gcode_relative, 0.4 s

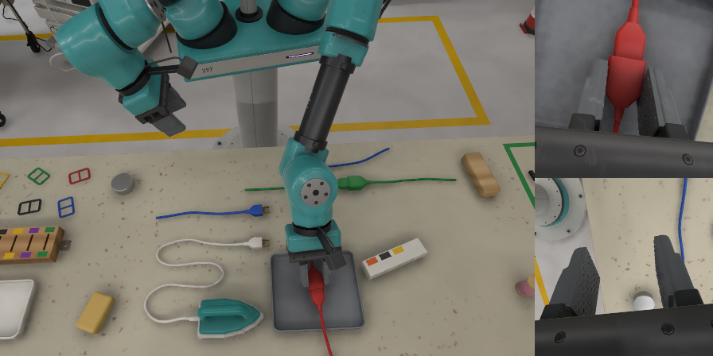R 544 -234 215, 4 40 -92, 100 -10 0, 50. L 842 -29 37, 58 -5 -81, -9 -100 0, 29. Camera 1051 -145 730, -54 9 -84, 20 98 -3

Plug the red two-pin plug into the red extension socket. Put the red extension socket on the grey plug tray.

T2 G91 G1 X0.0 Y-0.2 Z-11.0 A0.0 B0.0 C0.0 S49.9
